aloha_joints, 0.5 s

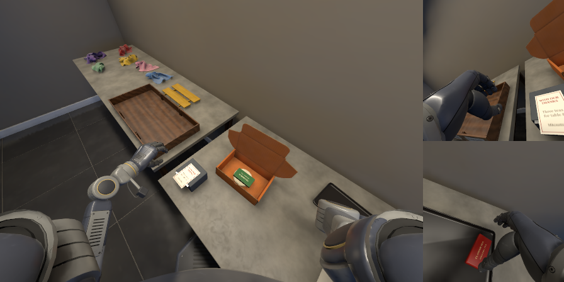R joints 61 41 54 70 -7 -68 -45, 123 -744 896, 0 -1 -100, 35 -94 1, 96, tips 15 -12 123, 21 105 124, 4 106 125, -13 106 122, -28 103 103. L joints -45 -26 58 119 68 -44 -47, 437 212 1004, 51 -24 -83, -74 37 -56, 30, tips 15 -24 125, 21 -69 125, 4 -69 125, -13 -70 122, -28 -72 109. Torso joints 671. Base. Head 0 52. Camera 107 -1 1526, 62 0 -78, 0 -100 0
[-0.780, -0.462, 1.021, 2.069, 1.187, -0.776, -0.825, 0.31, 0.015, -0.024, 0.125, 0.021, -0.069, 0.125, 0.004, -0.069, 0.125, -0.013, -0.070, 0.122, -0.028, -0.072, 0.109, 1.071, 0.713, 0.938, 1.215, -0.115, -1.182, -0.786, 1.00, 0.015, -0.012, 0.123, 0.021, 0.105, 0.124, 0.004, 0.106, 0.125, -0.013, 0.106, 0.122, -0.028, 0.103, 0.103, 0.671, 0.000, 0.000, 0.000, 0.000, 0.899]

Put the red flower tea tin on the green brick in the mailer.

[-0.780, -0.462, 1.021, 2.069, 1.187, -0.777, -0.825, 0.32, 0.015, -0.024, 0.125, 0.021, -0.070, 0.125, 0.004, -0.069, 0.125, -0.013, -0.071, 0.122, -0.028, -0.072, 0.109, 1.079, 0.647, 0.960, 1.184, -0.059, -1.109, -0.824, 1.00, 0.015, -0.011, 0.124, 0.021, 0.105, 0.125, 0.004, 0.104, 0.125, -0.013, 0.105, 0.122, -0.028, 0.105, 0.102, 0.671, 0.000, 0.000, 0.000, 0.000, 0.899]
